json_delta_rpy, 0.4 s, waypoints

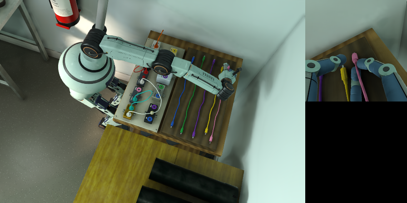R 691 204 850, 6 88 -48, 55 -43 -72, 16, tips 0 -28 146, 9 5 146, -8 4 146. Base. Camera 436 -778 2196, -7 43 -90, 95 31 8

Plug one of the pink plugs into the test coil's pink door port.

{"arm": {"position": {"x": 0.0, "y": 0.0, "z": 1.0}, "rotation": {"roll": -0.1, "pitch": 0.0, "yaw": 0.0}, "grip": 0.08, "thumb": {"thumb_x": 0.0, "thumb_y": 7.8, "thumb_z": 0.0}, "index": {"index_x": -0.2, "index_y": -0.1, "index_z": -0.1}, "middle": {"middle_x": -0.5, "middle_y": 0.7, "middle_z": 0.3}}}
